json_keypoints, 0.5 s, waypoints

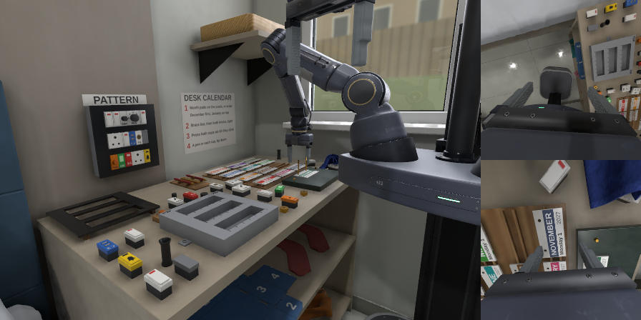R -59 -577 831, 0 0 -100, -33 94 0, 72. L 444 -35 1147, 0 0 -100, 0 -100 0, 110. Base. Camera 777 249 1093, -53 -82 -21, -84 54 -3
{"right": {"points": [-58.9, -577.4, 950.7, -43.6, -620.4, 830.6, -74.0, -533.6, 830.9]}, "left": {"points": [444.8, -34.8, 1267.0, 444.5, -99.6, 1146.8, 444.5, 30.4, 1147.1]}, "base": [0.0, 0.0, 0.000]}

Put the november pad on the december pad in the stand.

{"right": {"points": [-73.6, -601.7, 939.6, -57.8, -645.1, 819.7, -88.6, -558.4, 819.6]}, "left": {"points": [444.5, -34.7, 1266.9, 444.3, -99.5, 1146.9, 444.3, 30.5, 1147.0]}, "base": [0.0, -0.1, 0.000]}
